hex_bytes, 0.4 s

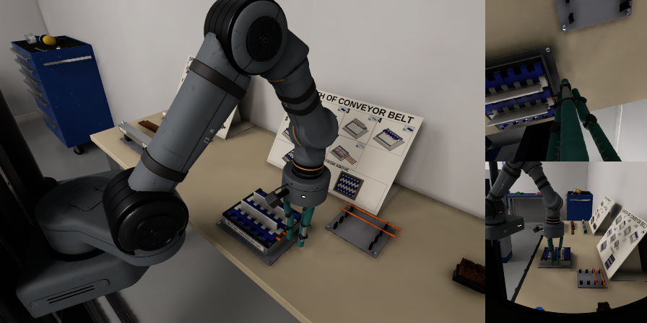R 134 540 485, 0 100 0, 97 0 -25, 23. Base. Camera 589, 0 55 84, 100 1 0

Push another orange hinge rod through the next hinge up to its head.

80B8907B8800800800D0D800800800
